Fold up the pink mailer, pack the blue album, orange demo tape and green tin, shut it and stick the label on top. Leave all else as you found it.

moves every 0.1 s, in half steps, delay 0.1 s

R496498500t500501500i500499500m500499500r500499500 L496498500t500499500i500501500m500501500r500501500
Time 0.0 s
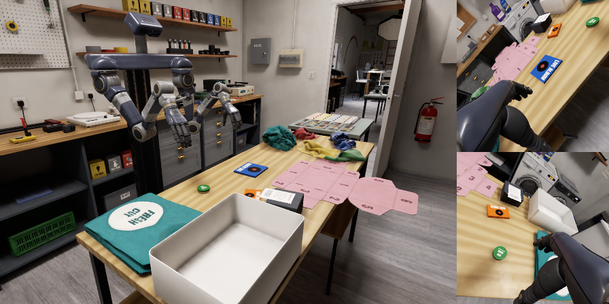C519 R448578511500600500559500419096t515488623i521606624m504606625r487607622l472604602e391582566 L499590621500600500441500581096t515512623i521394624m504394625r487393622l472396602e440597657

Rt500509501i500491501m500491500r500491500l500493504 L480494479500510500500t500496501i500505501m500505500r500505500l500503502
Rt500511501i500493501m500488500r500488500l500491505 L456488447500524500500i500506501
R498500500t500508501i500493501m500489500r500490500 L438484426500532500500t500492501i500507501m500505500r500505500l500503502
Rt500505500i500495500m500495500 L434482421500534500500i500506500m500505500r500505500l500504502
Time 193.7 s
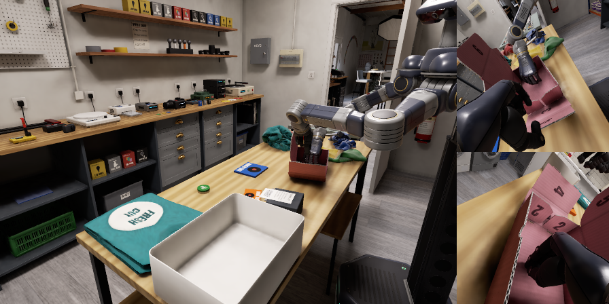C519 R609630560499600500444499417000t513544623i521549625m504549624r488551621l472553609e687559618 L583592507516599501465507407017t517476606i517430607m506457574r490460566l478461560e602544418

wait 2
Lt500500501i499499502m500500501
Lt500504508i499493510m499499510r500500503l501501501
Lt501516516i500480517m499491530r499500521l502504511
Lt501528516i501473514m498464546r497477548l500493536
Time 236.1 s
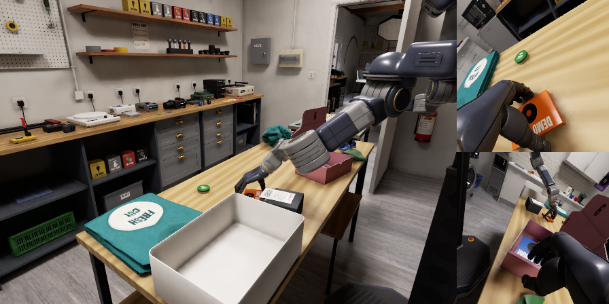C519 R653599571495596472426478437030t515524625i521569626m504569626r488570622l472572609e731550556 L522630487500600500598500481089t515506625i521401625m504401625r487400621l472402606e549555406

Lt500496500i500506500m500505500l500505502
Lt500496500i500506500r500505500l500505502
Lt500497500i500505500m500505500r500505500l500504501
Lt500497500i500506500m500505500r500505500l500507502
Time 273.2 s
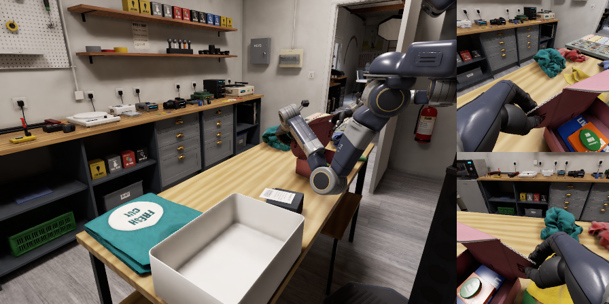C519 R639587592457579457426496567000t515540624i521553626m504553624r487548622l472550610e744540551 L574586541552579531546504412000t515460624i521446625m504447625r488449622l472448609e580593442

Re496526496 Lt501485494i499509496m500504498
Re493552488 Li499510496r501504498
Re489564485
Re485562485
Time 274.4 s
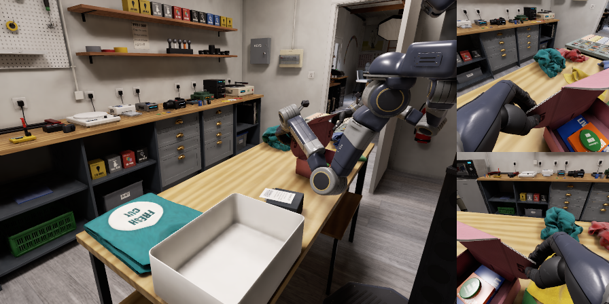C519 R639587591457579457426496567000t516540624i521554626m504553624r487548622l472550610e731571542 L574586541552579531546504412000t515459624i520445625m504447624r488450622l472448609e580593442

Re453538485
Re451532486
Re451530488
Re451526488
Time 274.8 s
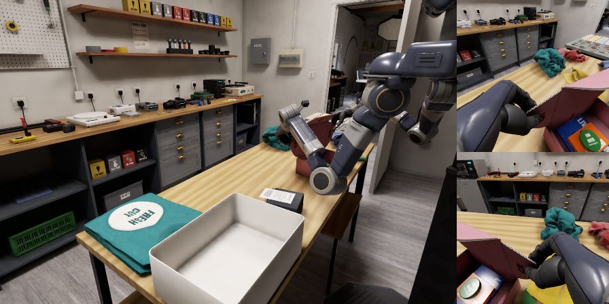C519 R639586591457579457426496568000t515540624i521554626m504553624r487548622l472550610e721580538 L574586541552579531546504412000t515459624i520445625m504447624r488450622l472448609e580593442

Re451522490
Re451518490 Lm500502499r500502499
Re451514490
R500498496e455512489
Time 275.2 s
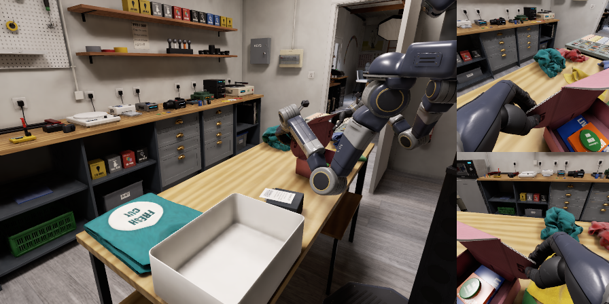C519 R639587591457579457426496568000t516540624i521554626m504553624r487548622l472550610e710585536 L574586541552579531546504412000t515459624i520445625m504447624r488450622l472448609e580594442

R503498492500508500500t501514495i499488496m500497499e473514484
R505498486498518498500 L502498496500498500500
R509498479494526496500 L509500491498486498500
R510500477492532497500 L517500487496474494500
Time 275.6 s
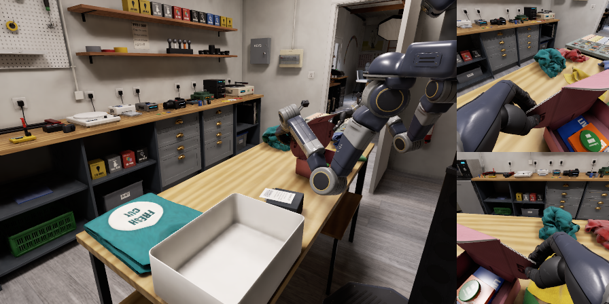C519 R640586590454579459431497572000t515539624i522553626m504552624r487548622l472550610e704589532 L573586541552579531547504412000t515459624i520446625m504447624r487450622l472448609e580594442

R510500475492534497500 L523500484495468492500
R506500473492532497500 L525500484495464492500
R502500472492532499500 L527500484495464492500
R500500472492532499500i498491496m501496498 L527500486495466492500i500508497r501505498
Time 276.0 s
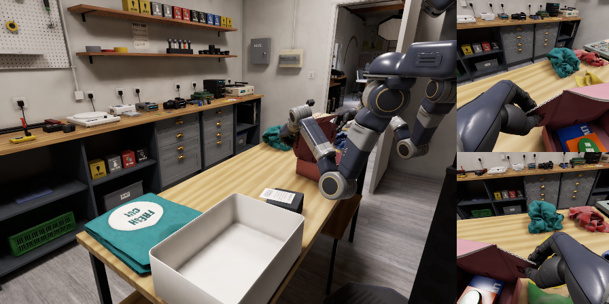C519 R642586587447578467452504587000t514539624i522552626m504553624r487548622l472550610e704593523 L576587538547579540566499425000t514460624i520446625m504446625r487449622l472448609e589597440

R496500470492532499500 L529500492495466490500
R492500469490530501500 L532500496497466488500
R490502467490530501500 L534500496497466490500
R490502469490532501500 L534502498497466490500i500511496r500502499
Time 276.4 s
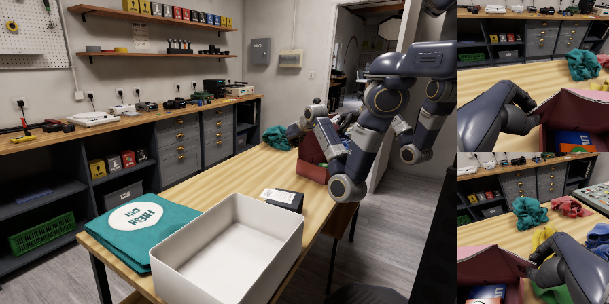C519 R643586582440577477475509596000t514540624i520553626m504553624r487548622l472550610e702597514 L580586536539577550584492446000t515459624i521445625m504447624r488451621l472448609e595598439

R488502469492532501500 L532502498499466490500
R486504471492530501500t504514495i500488496m500495498 L532502498499466490500
R482504473494530502500 L532502502499468492500
R480504475496532502500 L531502508500468494500
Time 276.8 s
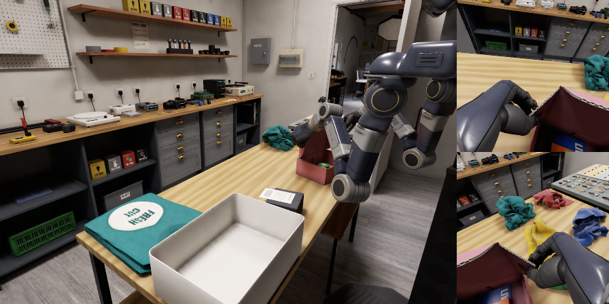C519 R642586578436576489500515599000t515540624i520553626m504553624r487547621l472550610e701599507 L585586535529576559595486471000t516459624i521444626m504447624r487452621l472448609e597599440

R480504477498530500500 L531504510500468496500e472492534
R480504479498530500500i499489495m500498498 L531504512500468498500
R480504479498530502500 L529504512500468498500
R482504477498530502500 L531502512502470496500t499485495r501500500
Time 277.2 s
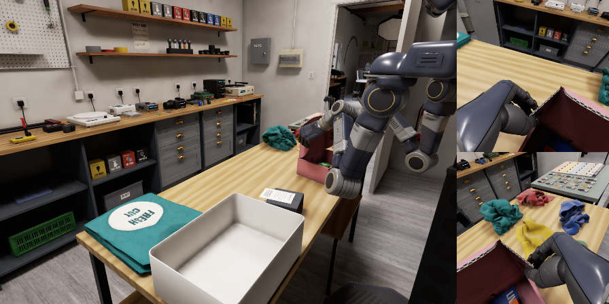C519 R639586574434575505525516595000t516539624i521553626m504551624r487548622l472550610e700599502 L589586536514575565599484497000t516459624i522444626m504446624r487452621l472448609e593597447

R484506477500528504500 L531502512502470496500
R486508477504524506500 L529504510502470500500
R496516474511514513500 L528512498513482507500
R508524471519504519500t501515495m500498500 L527522484523496516500
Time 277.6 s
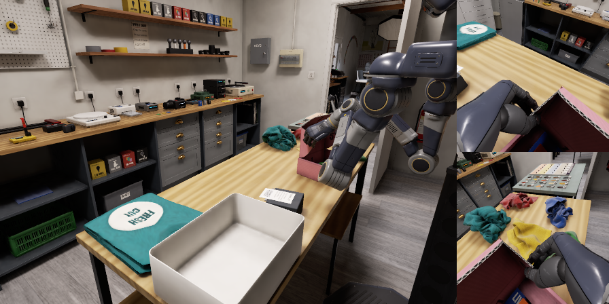C519 R638587571435573521546515588000t516539624i520554626m504552623r487548622l472550610e700600498 L593586538497574567596484522000t516459624i522443626m504446625r488451621l472448609e591594459

R514528469526498522500 L528528474530502520500
R512530469528496524500 L526530474530504520500
R508532473528498524500 L524532478530504522500
R508536477526498522500e516444389 L523536484530502522500
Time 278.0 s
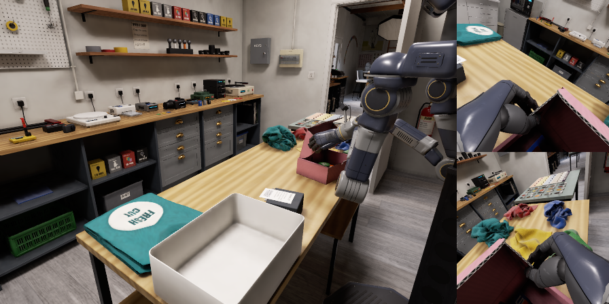C519 R641591566426558535546506588000t516539624i520555626m504552624r487548622l472550610e707595468 L597591533485559580597493523000t516459624i522444626m504446625r488450621l472448609e602600439

R509538479526498522500e501446408 L523538484530502522500t498486494i498513494r500501499e604478390
R507536479526498522500t500514494e489454427 L523540486528504522500e572474417
R499524484517496517500 L518530493517506513500
R493510492 L510514499506504504500
